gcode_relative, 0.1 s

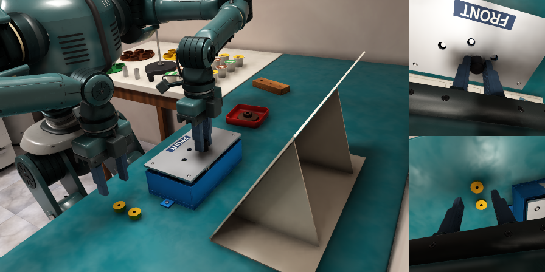R 318 -186 77, -2 0 -100, 0 100 0, 46. L 418 4 95, 0 0 -100, 1 100 0, 21. Base. Camera 806 -548 487, -50 72 -49, 84 54 -7

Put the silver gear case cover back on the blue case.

T2 G91 G1 X0.2 Y0.0 Z-2.3 A0.0 B0.0 C0.0 S13.2
